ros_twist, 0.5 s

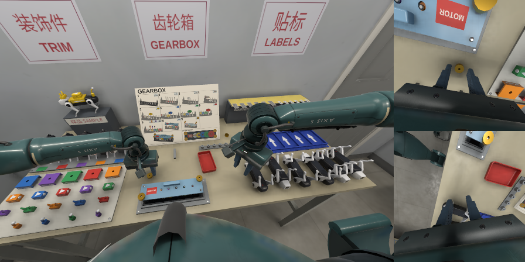R 341 -200 142, 0 0 -100, 85 53 0, 31. L 431 151 37, 0 1 -100, 0 100 1, 37. Base. Head -8 42. Camera 112 -12 539, 74 -10 -67, -14 -99 0

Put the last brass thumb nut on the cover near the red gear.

right_twist: {linear: {x: 0.000, y: 0.000, z: 0.000}, angular: {x: 0.00, y: 0.00, z: 0.00}}
right_gripper: {position: 0.031}
left_twist: {linear: {x: 0.004, y: 0.001, z: -0.037}, angular: {x: -0.02, y: 0.02, z: 0.00}}
left_gripper: {position: 0.037}
cmd_vel: {linear: {x: 0.000, y: 0.000}, angular: {z: 0.000}}
head: {pan: 0.00, tilt: 0.00}
